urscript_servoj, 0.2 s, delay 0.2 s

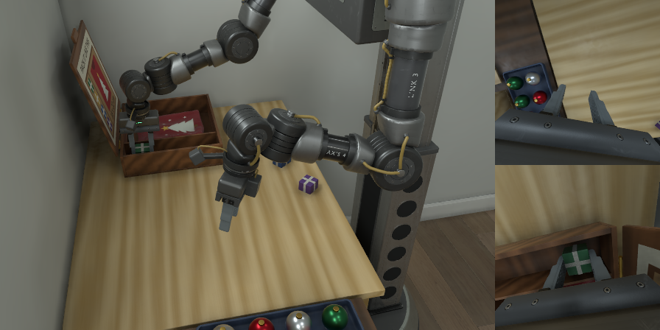R joints 29 0 -5 52 -9 -77 -75, 587 -229 822, 5 -1 -100, 100 -4 5, 42. L joints -1 8 -8 117 23 -104 -42, 423 279 952, 21 0 -98, -49 -87 -10, 44. Torso joints 944. Base. Camera 545 1004 1610, -18 -79 -58, -97 24 -2
servoj([0.5002, 0.0024, -0.0877, 0.9067, -0.1523, -1.3522, -1.3051]) # right
rq_move(159) # right
servoj([-0.0223, 0.1336, -0.1472, 2.0485, 0.3936, -1.8171, -0.7313]) # left
rq_move(152) # left
set_torso([0.944])
set_base([0.000, 0.000, 0.0000])

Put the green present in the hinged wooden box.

servoj([0.5309, 0.0031, -0.1038, 0.7831, -0.1407, -1.2556, -1.3063]) # right
rq_move(165) # right
set_base([0.000, 0.000, 0.0001])
